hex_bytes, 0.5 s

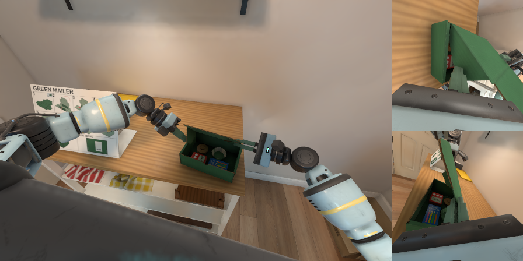R 159 437 384, -84 19 51, 28 -65 71, 5. L -48 470 437, 70 70 -14, 62 -69 -37, 0. Base. Head 15 44. Camera 592, 0 69 72, 100 0 0

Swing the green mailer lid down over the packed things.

7F27437FB7AA7FD647FFF7A1788879800800800FFF800800800800800
